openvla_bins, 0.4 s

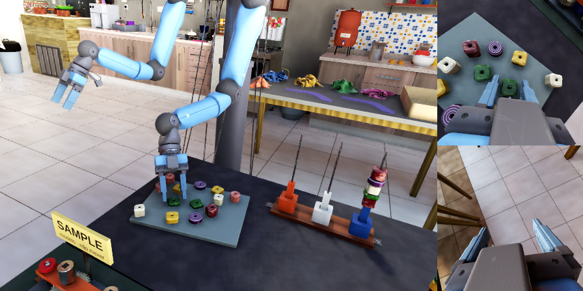R -592 -162 1055, -43 90 -5, -75 -33 58, 94. L -131 150 821, 13 97 -22, -96 7 -27, 46. Base. Camera 536, 6 -90 -43

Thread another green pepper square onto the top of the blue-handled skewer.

128 128 128 128 128 128 255 128 132 129 128 128 128 126 128 128 128
